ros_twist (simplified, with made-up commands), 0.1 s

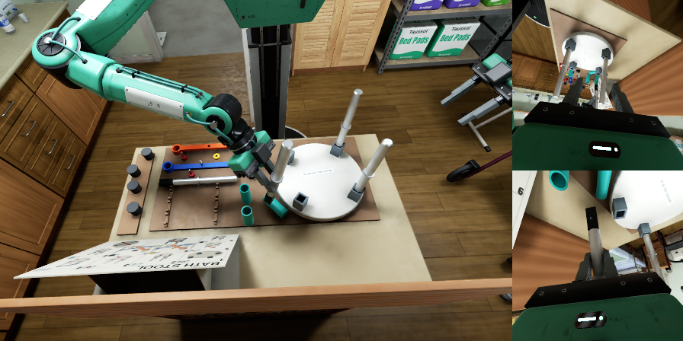R 611 -67 232, 41 48 -77, -79 62 -4, 22. L 507 389 314, 9 -64 -76, 99 14 0, 56. Base. Camera 916 -107 766, -54 0 -84, 8 100 -5

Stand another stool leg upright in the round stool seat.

right_twist: {linear: {x: -0.060, y: 0.217, z: -0.015}, angular: {x: 0.35, y: -0.14, z: -0.11}}
right_gripper: {position: 0.000}
left_twist: {linear: {x: 0.000, y: 0.004, z: -0.001}, angular: {x: 0.00, y: 0.00, z: 0.00}}
left_gripper: {position: 0.056}
cmd_vel: {linear: {x: 0.000, y: 0.000}, angular: {z: 0.00}}
